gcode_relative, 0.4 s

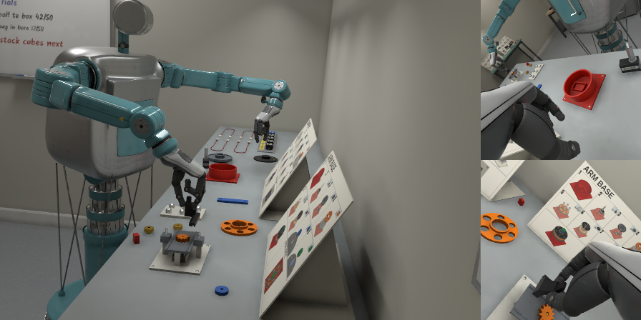R 613 -413 133, -1 0 -100, 94 33 -1, 6, tips 16 32 124, 16 61 125, 7 45 63. L 466 401 145, 0 0 -100, 17 99 1, 24, tips 15 -20 125, 15 -74 125, 6 -43 74. Base. Camera 1184 -1386 533, -40 88 -24, 90 43 7

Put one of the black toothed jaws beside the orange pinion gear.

T1 G91 G1 X-3.2 Y-8.2 Z-4.2 A-0.3 B-1.0 C-0.1 S0.0
T2 G91 G1 X0.0 Y0.0 Z0.0 A0.0 B0.0 C0.0 S24.2
